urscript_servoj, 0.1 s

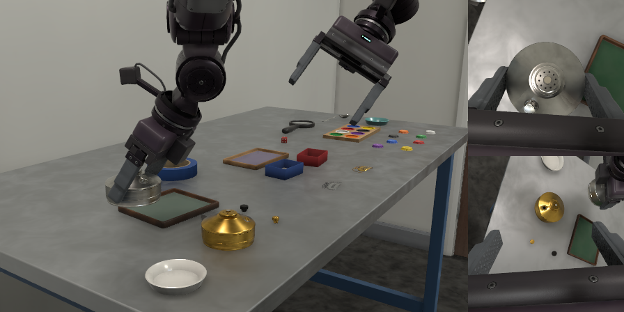R joints 115 35 -126 125 -19 -5 -128, 419 50 1070, 21 66 -72, 78 33 52, 104. L joints 91 44 -116 91 -49 -29 -29, 619 276 942, 52 18 -84, 32 -95 0, 84. Torso joints 815. Camera 29 767 1184, 61 -75 -25, -78 -63 0
servoj([2.0023, 0.6152, -2.2016, 2.1816, -0.3297, -0.0870, -2.2263]) # right
rq_move(14) # right
servoj([1.5942, 0.7760, -2.0251, 1.5795, -0.8598, -0.5084, -0.5127]) # left
rq_move(61) # left
set_torso([0.815])

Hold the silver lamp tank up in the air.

servoj([1.7870, 0.7003, -2.2110, 2.0892, -0.0976, -0.1031, -2.2445]) # right
servoj([1.6277, 0.8111, -2.0411, 1.6833, -0.8144, -0.4897, -0.6235]) # left
rq_move(83) # left
